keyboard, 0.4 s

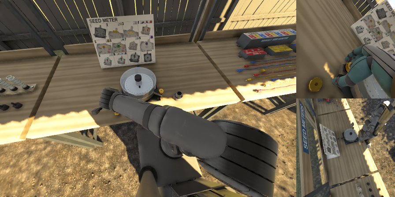R -170 458 269, -1 100 3, -35 -3 94, 36, tips 13 7 104, 13 75 105, 5 37 63. Base. Head -10 58. Camera 519, 0 85 53, 100 0 0

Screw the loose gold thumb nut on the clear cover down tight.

> r1 s1 x1 index 0 -4 0
